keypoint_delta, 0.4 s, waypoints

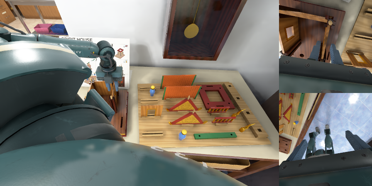R 375 176 29, 0 100 0, 66 0 -75, 110. L -132 482 456, 0 100 0, 100 0 -2, 28. Base. Head 49 49. Camera 630, 0 75 66, 100 0 0

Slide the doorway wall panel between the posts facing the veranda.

R500500500 L529466488497499481506499519 B500500500
